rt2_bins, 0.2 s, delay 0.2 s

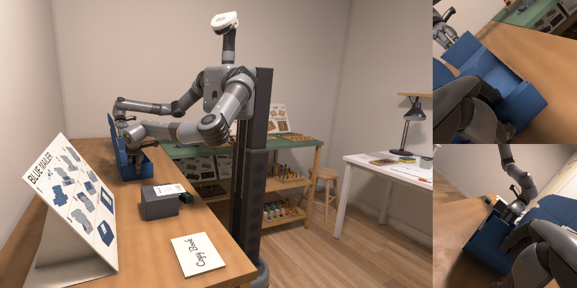R 515 -295 104, -2 33 -94, -7 94 33, 50, tips 17 15 124, 27 82 125, 6 82 124, -13 40 66. L 483 25 43, 3 -1 -100, 3 100 0, 7, tips 19 -37 123, 25 -61 124, 6 -59 122, -14 -43 55. Base. Camera 551 1112 452, -37 -89 -25, -93 37 4

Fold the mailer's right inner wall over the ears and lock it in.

0 127 142 131 120 128 128 98 128 128 128 128 128 128 128 128 128 128 128 128 128 128 128 128 128 128 255 128 128 128 128 128 128 128 128 128 128 128 128 128 128 128
